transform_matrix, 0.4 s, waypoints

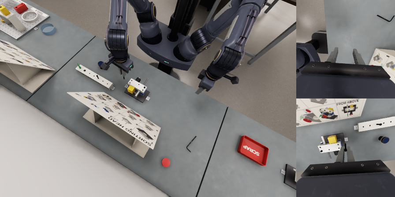R 532 -68 1032, 0 0 -100, -8 -100 0, 8. L 403 319 1057, 0 0 -100, 100 0 0, 48. Base. Camera 838 204 1648, -37 -13 -92, -50 86 9
right matrix: 0.996 -0.084 0.000 0.532 -0.084 -0.996 0.002 -0.068 -0.001 -0.002 -1.000 1.032; gripper: 0.008
left matrix: 0.000 1.000 0.004 0.403 1.000 0.000 0.001 0.319 0.001 0.004 -1.000 1.057; gripper: 0.048
base: 0.000 0.000 0.000

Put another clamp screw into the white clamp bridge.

right matrix: 0.891 0.453 0.003 0.509 0.453 -0.891 0.005 0.014 0.005 -0.003 -1.000 1.036; gripper: 0.000
left matrix: 0.000 1.000 0.004 0.403 1.000 0.000 0.001 0.320 0.001 0.004 -1.000 1.057; gripper: 0.047
